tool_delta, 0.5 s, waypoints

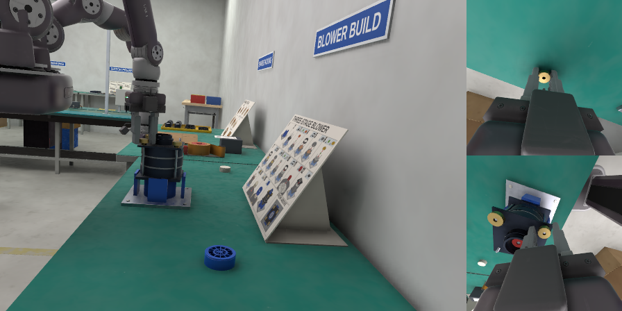R -225 152 935, 1 100 -1, -84 0 -54, 34. L -301 310 1302, 0 100 0, 40 0 -92, 24. Base. Camera 326, 2 18 98, 100 -9 0

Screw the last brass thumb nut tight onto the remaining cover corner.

R501499475500500500497 L502510475500500493477 B500500500
